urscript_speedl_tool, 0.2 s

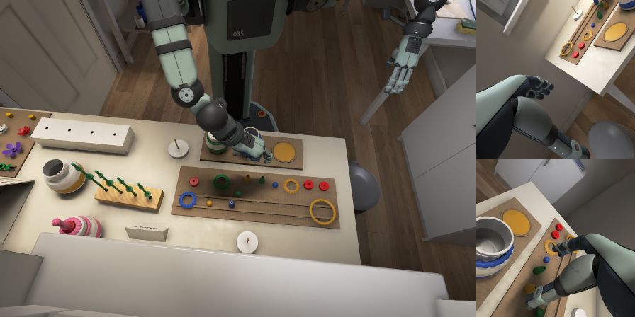R 49 612 333, 1 100 1, 98 0 -18, 76, tips 13 -5 105, 20 83 106, 5 85 105, -8 34 55. L 453 519 550, 0 100 -1, 26 1 97, 81, tips 12 15 101, 17 -94 101, 4 -95 103, -10 -95 100. Base. Camera 1478, 2 88 47, 100 -2 0

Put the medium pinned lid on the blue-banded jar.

speedl(in_tool([-0.176, 0.028, 0.011, -0.01, -0.01, 0.70]), a=5) # right
rq_move(24) # right
set_thumb([0.000, 0.032, 0.008]) # right
set_index([-0.001, -0.012, 0.003]) # right
set_middle([0.000, -0.005, 0.000]) # right
set_ring([0.000, 0.000, -0.010]) # right
speedl(in_tool([0.000, 0.002, -0.001, 0.00, 0.00, 0.00]), a=5) # left
rq_move(0) # left
set_thumb([0.000, 0.000, 0.000]) # left
set_index([0.000, 0.000, 0.000]) # left
set_middle([0.000, 0.000, 0.000]) # left
set_ring([0.000, 0.000, 0.000]) # left
set_base([0.000, 0.000, 0.00])
